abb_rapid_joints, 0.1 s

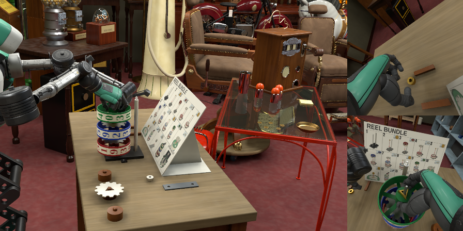R joints 126 61 -102 123 72 -62 92, 524 -123 203, 12 43 -90, 97 -26 1, 34, tips 16 22 124, 24 71 125, 5 71 124, -11 43 56, -22 42 50. L joints 106 6 -114 54 88 -106 145, 597 126 34, 1 1 -100, 19 -98 -1, 28, tips 16 -17 107, 16 -76 108, 6 -44 74, -10 -40 66, -22 -39 60. Torso joints 205. Base. Camera 308 -1595 736, 28 89 -35, 96 -28 5
T_ROB_R: MoveAbsJ [126.0,61.5,-102.0,123.0,71.8,-62.3,92.2], vmax, fine, tool0;
T_ROB_R: g_MoveTo 33.8;
T_ROB_R: Set_thumb [16.0,22.3,124.2];
T_ROB_R: Set_index [23.6,70.9,125.0];
T_ROB_R: Set_middle [5.4,71.4,124.4];
T_ROB_R: Set_ring [-10.5,43.2,56.0];
T_ROB_R: Set_little [-21.9,41.7,50.5];
T_ROB_L: MoveAbsJ [106.2,5.6,-113.7,53.9,87.8,-106.4,145.4], vmax, fine, tool0;
T_ROB_L: g_MoveTo 27.6;
T_ROB_L: Set_thumb [15.9,-17.4,106.7];
T_ROB_L: Set_index [16.2,-76.4,107.9];
T_ROB_L: Set_middle [6.3,-43.6,74.2];
T_ROB_L: Set_ring [-9.6,-39.9,66.0];
T_ROB_L: Set_little [-21.5,-39.4,59.9];
Set_torso [205.2];
Set_base [0.0,0.0,0.0];

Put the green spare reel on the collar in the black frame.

T_ROB_R: MoveAbsJ [125.7,61.6,-102.1,123.1,71.5,-62.1,92.3], vmax, fine, tool0;
T_ROB_R: g_MoveTo 19.3;
T_ROB_R: Set_thumb [18.1,46.0,117.5];
T_ROB_R: Set_index [22.4,59.7,122.9];
T_ROB_R: Set_middle [5.3,60.1,120.1];
T_ROB_R: Set_ring [-9.8,42.6,55.8];
T_ROB_R: Set_little [-21.5,41.7,50.4];
T_ROB_L: g_MoveTo 28.1;
T_ROB_L: Set_thumb [16.2,-16.8,106.2];
T_ROB_L: Set_index [16.2,-76.4,107.8];
T_ROB_L: Set_middle [6.3,-43.6,74.3];
T_ROB_L: Set_ring [-9.7,-40.1,65.8];
T_ROB_L: Set_little [-21.4,-39.4,60.0];
